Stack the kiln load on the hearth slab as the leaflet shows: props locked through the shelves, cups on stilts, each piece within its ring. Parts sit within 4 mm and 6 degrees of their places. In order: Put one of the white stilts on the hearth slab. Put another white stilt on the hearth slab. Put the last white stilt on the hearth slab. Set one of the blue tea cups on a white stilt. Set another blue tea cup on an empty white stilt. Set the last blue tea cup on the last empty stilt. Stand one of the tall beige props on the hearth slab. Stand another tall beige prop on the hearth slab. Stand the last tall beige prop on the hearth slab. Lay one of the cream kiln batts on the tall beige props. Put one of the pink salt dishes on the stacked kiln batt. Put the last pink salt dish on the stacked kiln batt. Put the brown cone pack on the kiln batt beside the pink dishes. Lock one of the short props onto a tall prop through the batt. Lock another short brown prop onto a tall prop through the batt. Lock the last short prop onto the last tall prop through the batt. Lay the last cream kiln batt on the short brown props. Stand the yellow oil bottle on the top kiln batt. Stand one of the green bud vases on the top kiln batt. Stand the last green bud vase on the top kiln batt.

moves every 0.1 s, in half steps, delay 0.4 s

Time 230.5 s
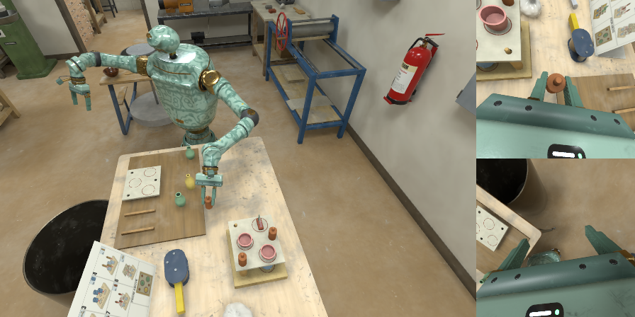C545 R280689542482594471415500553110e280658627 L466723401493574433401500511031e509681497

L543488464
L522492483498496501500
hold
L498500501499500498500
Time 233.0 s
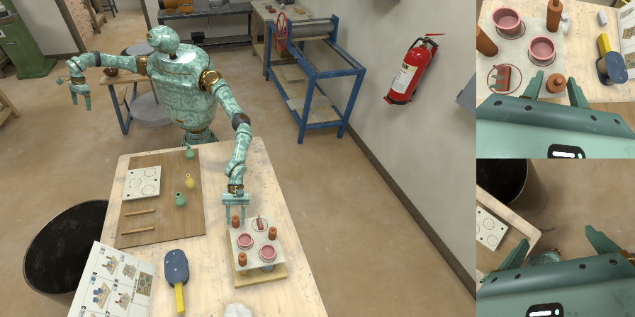C545 R280689542482594471415500553110e280658627 L493730382499574432400501503047e499683491

L501436502
L502428501500500500540
L501440502500500500540
L500458500500500500540
L500478500500500500523
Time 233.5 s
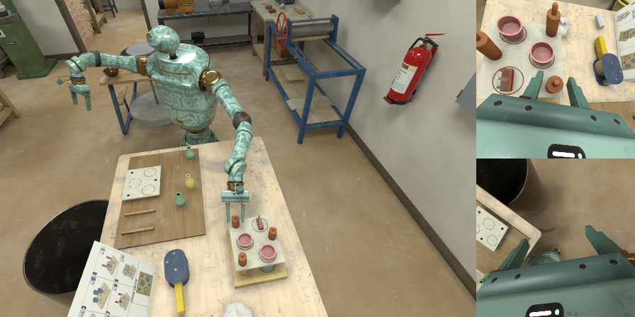C545 R280689542482594471415500553110e280658627 L493724382499574432400501502047e500681491

hold
hold
hold
hold
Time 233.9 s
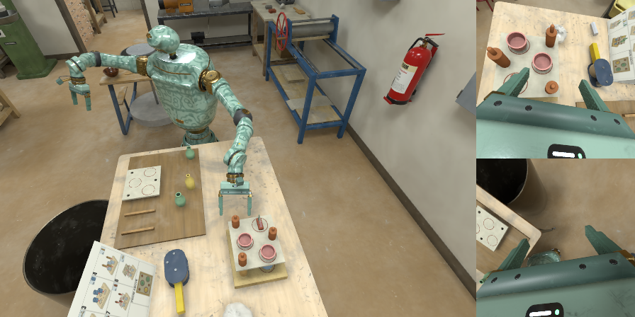C545 R280689542482594471415500553110e280658627 L493712382499574432400501502110e501677491

L498498499
L480494498497504503500e502494499
L448490495490508507500e505494503
L413488495485514513500e506496505
L374488504484522522500e504498501
L341492521484528530500e505504503
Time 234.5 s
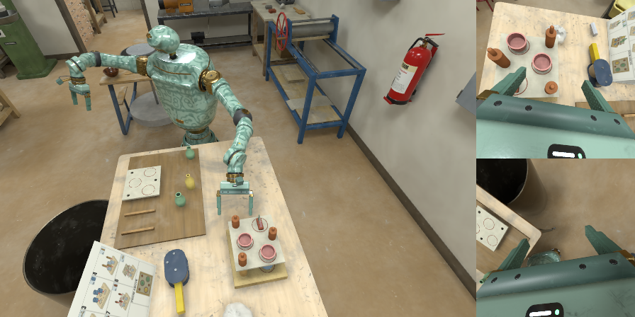C545 R280689542482594471415500553110e280658627 L491712382498573432400500504110e501676491

L313502546488532537500e503506503
L295514582495536545500e505502503
L292526621503540551500e510498505
L303536657517542557500e511504507
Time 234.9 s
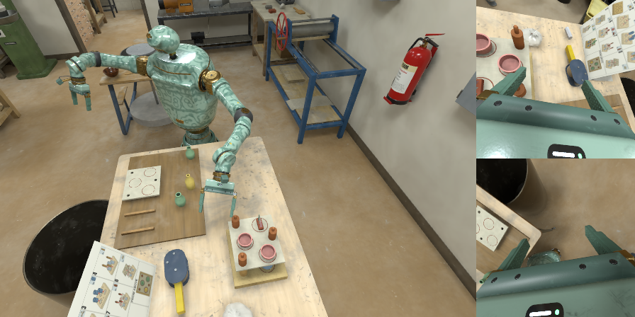C545 R280689542482594471415500553110e280658627 L470710382481564426402490516110e502675491

L325540688530540560500e507502504
L353536707541536561500e511504507
L386526712551530558500e511502507
L418516706555524552500e510498505
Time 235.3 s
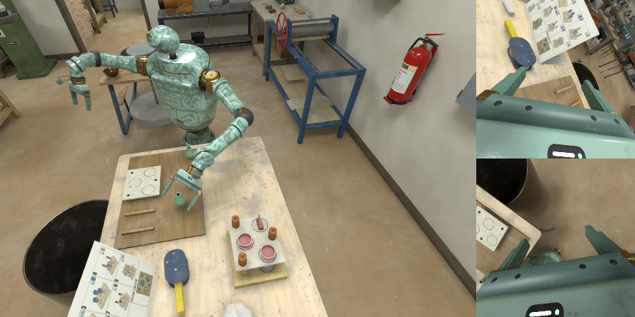C545 R280689542482594471415500553110e280658627 L421715406437548439423452542110e503676492

L445504686555518544500e510500505
L466496658553514536500e506504505
L480492623544510529500e502498501
L490492586533506519500e502500501
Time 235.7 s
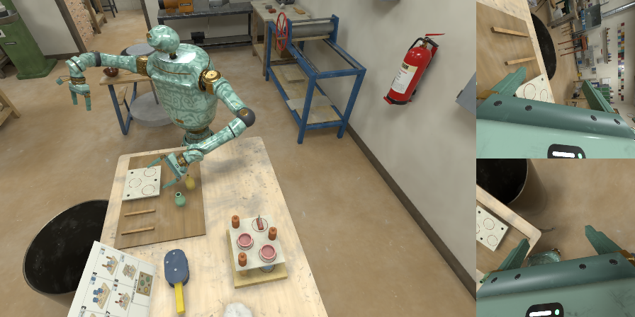C545 R280689542482594471415500553110e280658627 L395721449410530469461413530110e505676494

L494492550520504511500e501502502
L498496521e498502501
hold
hold
